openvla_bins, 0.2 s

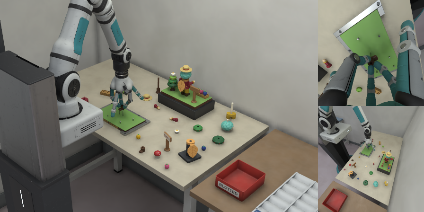R -168 -6 2150, -2 86 51, -79 -33 52, 14, tips 0 -14 146, 100 -33 140, 9 12 147, -9 12 147, -100 -33 140. Base. Camera 1176, 2 -86 -51

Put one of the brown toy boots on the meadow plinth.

128 128 128 128 129 129 0 128 128 128 128 128 128 128 128 128 128 128 128 128 128 128 128 128 128
